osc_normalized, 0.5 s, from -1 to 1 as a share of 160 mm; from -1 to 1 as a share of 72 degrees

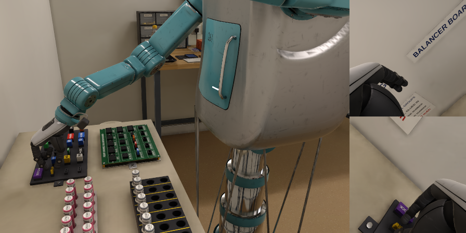R 554 -93 39, -1 0 -100, 100 0 -1, 4, tips 15 33 125, 16 60 125, 7 44 74. L 517 -36 506, 0 0 -100, -100 0 0, 96, tips 15 12 123, 21 -106 124, 4 -106 125. Base. Camera 397 654 476, -23 -89 -39, -97 25 0

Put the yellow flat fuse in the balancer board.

[0.002, 0.001, -0.042, 0.000, 0.000, 0.000, 0.95, 0.000, 0.018, 0.000, 0.000, -0.012, 0.000, 0.000, 0.000, 0.000, 0.000, 0.000, 0.000, 0.000, 0.000, 0.000, -1.00, 0.000, 0.000, 0.000, 0.000, 0.000, 0.000, 0.000, 0.000, 0.000, 0.000, 0.000, 0.000]
